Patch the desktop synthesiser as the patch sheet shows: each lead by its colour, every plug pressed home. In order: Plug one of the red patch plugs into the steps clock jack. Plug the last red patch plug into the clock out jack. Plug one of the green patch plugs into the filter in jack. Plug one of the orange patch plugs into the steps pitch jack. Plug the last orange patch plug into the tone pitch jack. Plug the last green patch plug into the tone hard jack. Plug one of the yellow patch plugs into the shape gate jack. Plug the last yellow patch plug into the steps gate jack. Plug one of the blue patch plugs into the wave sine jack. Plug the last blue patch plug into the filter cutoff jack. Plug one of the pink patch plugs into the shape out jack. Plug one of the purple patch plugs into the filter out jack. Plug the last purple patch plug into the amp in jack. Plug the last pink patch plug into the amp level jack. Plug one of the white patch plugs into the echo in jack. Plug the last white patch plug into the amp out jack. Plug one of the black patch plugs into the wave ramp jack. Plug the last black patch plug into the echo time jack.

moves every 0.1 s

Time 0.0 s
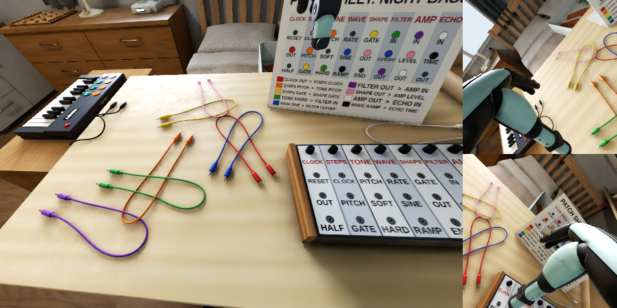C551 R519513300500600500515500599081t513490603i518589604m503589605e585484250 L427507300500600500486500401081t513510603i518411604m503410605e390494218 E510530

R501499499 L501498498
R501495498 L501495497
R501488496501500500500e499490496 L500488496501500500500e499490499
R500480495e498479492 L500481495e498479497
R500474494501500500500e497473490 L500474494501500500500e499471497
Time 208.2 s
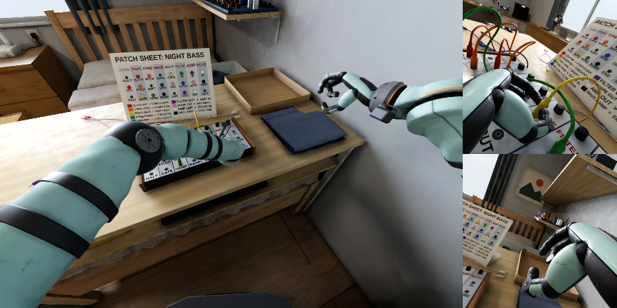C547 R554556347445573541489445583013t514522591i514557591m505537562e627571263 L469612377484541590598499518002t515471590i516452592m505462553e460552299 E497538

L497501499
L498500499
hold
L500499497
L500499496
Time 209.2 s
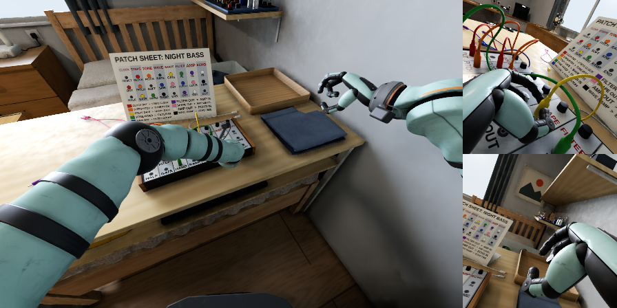C547 R554556347445573541489445583013t514522591i514557591m505537562e627571263 L469613376484541590598499518002t515471590i517453592m505462553e460552299 E497538

Lt501491496i500509495
Lt502490495i502510494
Lt502488494i503512493
Lt501491496i501509495
hold
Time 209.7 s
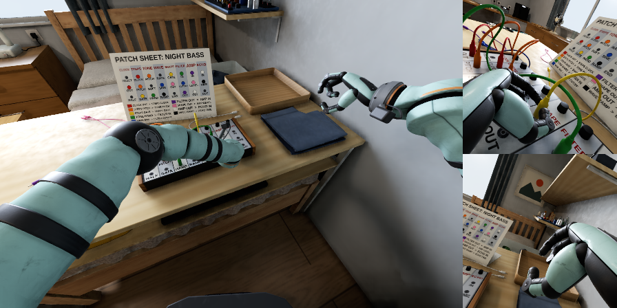C547 R554556347445573541489445583013t514522591i514557591m505537562e627571263 L469613376484541590598499518002t515471590i515453592m505462553e460552299 E497538

Lt501490496i502510494
L500500499t501491496i501509494
L500501499
L500503498t501490495i501510494
L500504498t501488494i500511493
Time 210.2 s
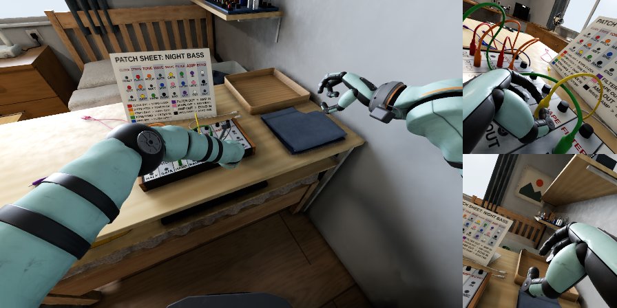C547 R554556347445573541489445583013t514522591i514557591m505537562e627571263 L469614376484541590598499518001t515471590i519453592m505462553e461553299 E497538

L499504499t501486493i499513492
L498504499t501484492i498514490
L499505499t502483490i501516488
L499506499t502482489i502518487
L500506499
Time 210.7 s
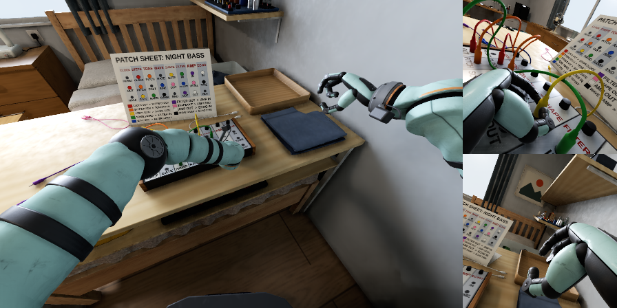C547 R554556348445573541489445583013t514522591i514557591m505537562e627571264 L469616376484541590598499518001t516470589i516452592m505462553e461555299 E497538

L500505499
Lt502482490
hold
hold
L500502499t501486493i502514491
L500500498t500495498i500505497
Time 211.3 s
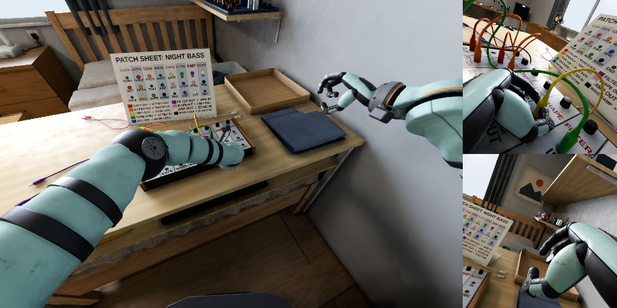C547 R555556348445573541489445583013t514522591i514557591m505537562e627572264 L469616376484541590598499518001t516470589i516452592m505462553e461556299 E497538

L500499498t500501500i499500500
L500497497t500501500i500499500
L501493492t500502500i500499500
L501488488t500502500i500499500
L502483485t500506500i500494499m500500501
